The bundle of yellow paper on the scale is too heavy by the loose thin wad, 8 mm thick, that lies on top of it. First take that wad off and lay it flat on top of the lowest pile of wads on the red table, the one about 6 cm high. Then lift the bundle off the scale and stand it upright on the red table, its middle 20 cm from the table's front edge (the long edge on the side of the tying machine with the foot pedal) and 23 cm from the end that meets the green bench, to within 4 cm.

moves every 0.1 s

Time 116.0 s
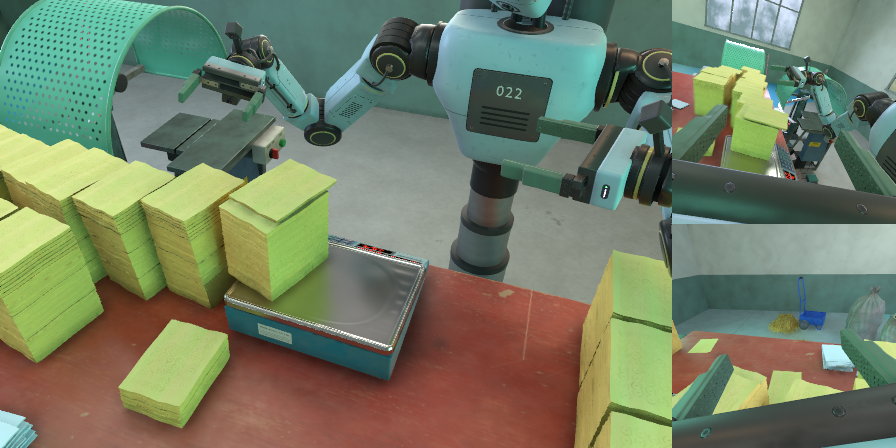C538 R444617481481506402404479518110e488670570 L560594410418507556556494583110e638643420

R500500500500500500496
R503502501501499496500
R507506502504497489494
R511509503506495481500
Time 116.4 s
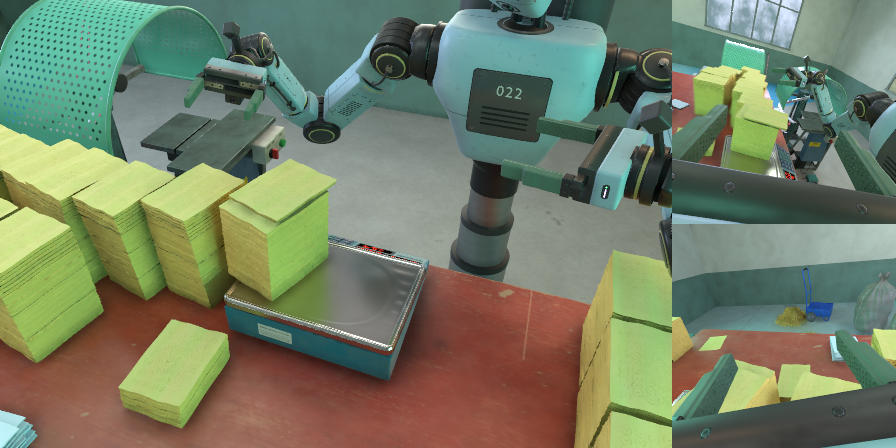C538 R445618482483511402402486515101e487669571 L560594410418507556556494583110e639643420

R514512505508494475493
R517513505509493472500
R518513506509493471494
R519513506510493471500
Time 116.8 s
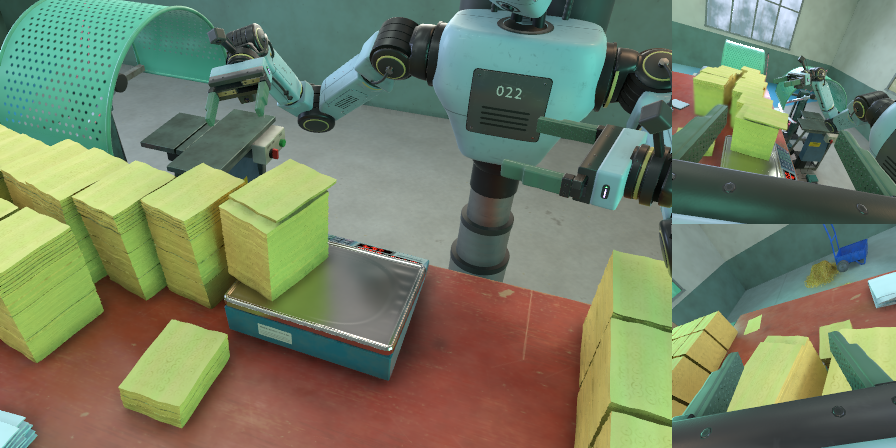C538 R453624484504529404405530505088e484663575 L560594410418507556556494583110e639643420

R519512506510492471494
R518511506509492471500
R518512506509493472494
R519513507509493472500
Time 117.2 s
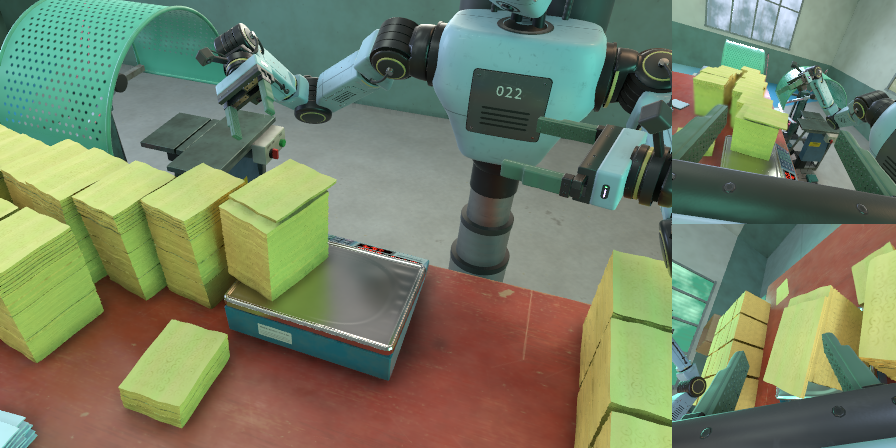C538 R461629487529536411426567503076e482659578 L560594410418507556556494583110e639643420

R519514508509493472493
R518515509509493473500
R518517510509493474492
R519519512508493475500
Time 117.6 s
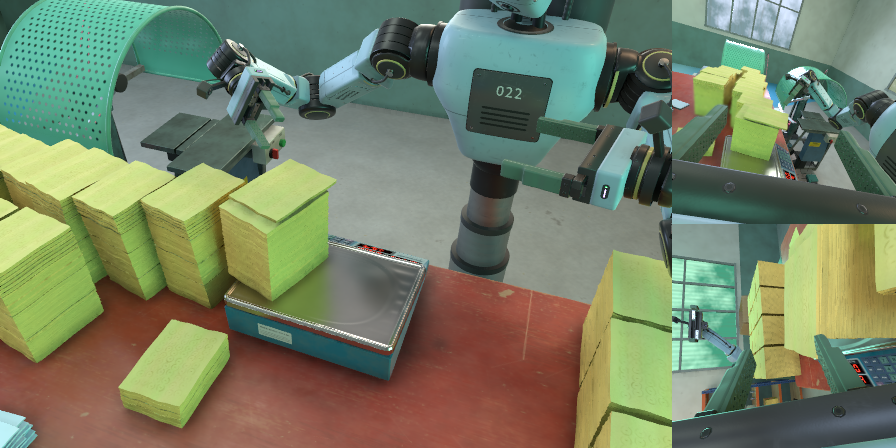C538 R468635491549533419454588508061e484658581 L560594410418507556556494583110e639643420

R519523514508494475495
R517523513507495479500
R513521512505496484500
R509514508503497491500
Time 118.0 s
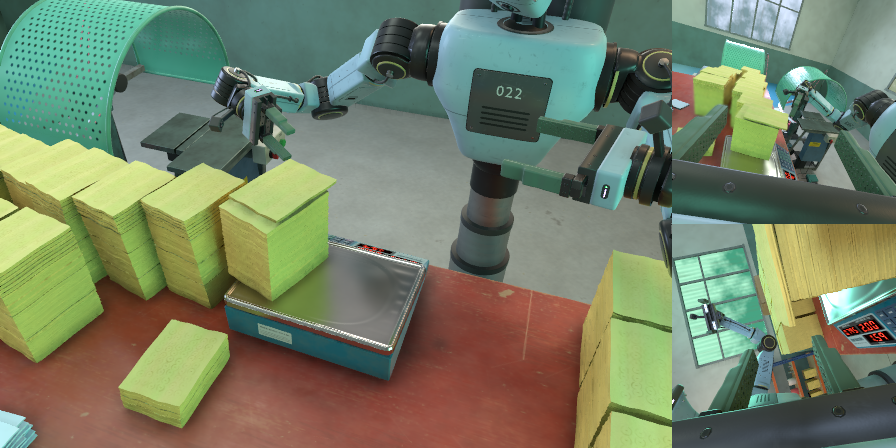C538 R476646497565522427484598516056e491660584 L560594410418507556556494583110e639643420

hold
hold
R500501499500500500497
R501502492
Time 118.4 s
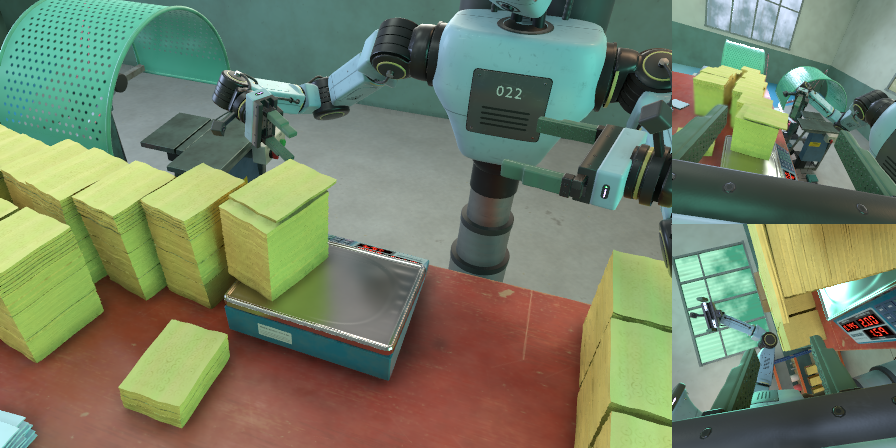C538 R477647497566522428485598516053e492661585 L560594410418507556556494583110e639643420

R502504485
R503504482
R503505481501501500497
R504504482
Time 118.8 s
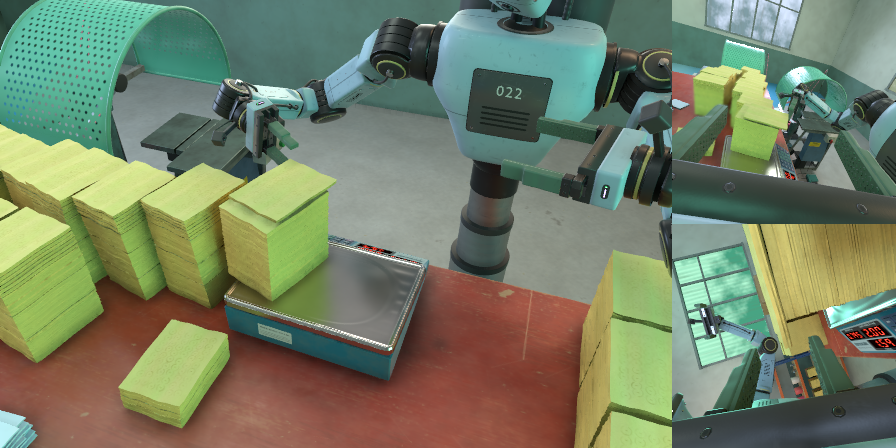C538 R478648490566522428485598516050e489661582 L560594410418507556556494583110e639643420

R503503485500501500500
R501502492
hold
R500500500
R500500500500500500460
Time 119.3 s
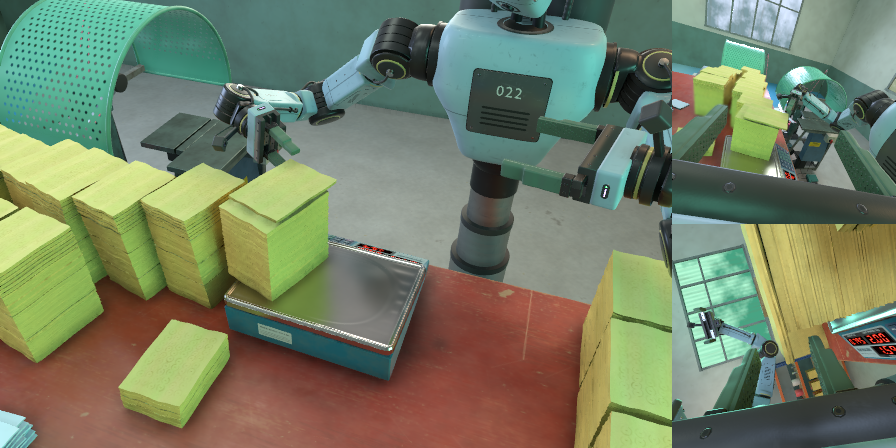C538 R479649486565522427486598516050e488662581 L560594410418507556556494583110e639643420

R500500500500500500460
R500500500500500500460
R500500500500500500470
hold
